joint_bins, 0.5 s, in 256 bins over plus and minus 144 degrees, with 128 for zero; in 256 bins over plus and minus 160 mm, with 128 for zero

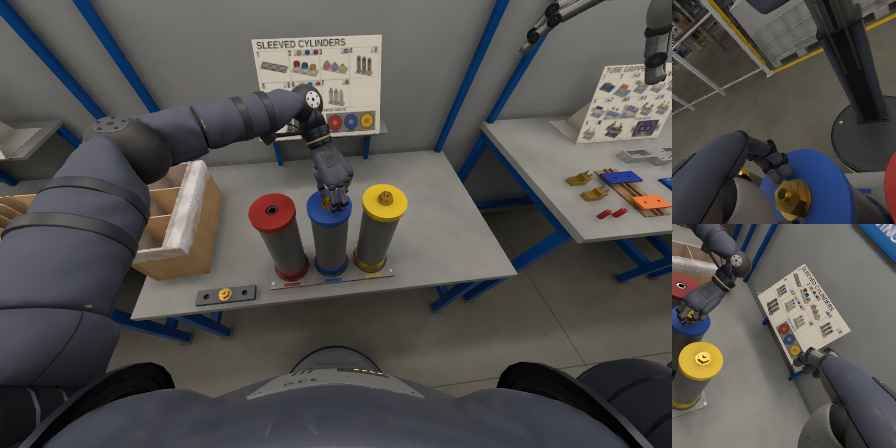R joints 129 67 -95 85 -62 87 160, 502 -360 1368, -1 0 -100, 71 70 0, 96, tips 15 -32 111, 21 124 112, 4 125 112, -12 126 109, -30 121 88. L joints 89 16 -96 69 128 -86 -95, 503 17 1070, 1 1 -100, 82 58 1, 42, tips 15 -18 125, 24 -75 125, 6 -75 126, -10 -41 61, -21 -40 56. Torso joints 805. Base. Head 0 55. Camera 123 0 1506, 57 0 -82, 0 -100 0

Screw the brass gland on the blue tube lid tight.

128 128 128 128 128 128 128 255 128 128 128 128 128 128 128 128 128 128 128 128 128 128 128 136 140 117 151 118 164 177 111 128 127 128 128 128 128 128 128 128 128 128 130 128 128 129 129 128 128 128 128 128
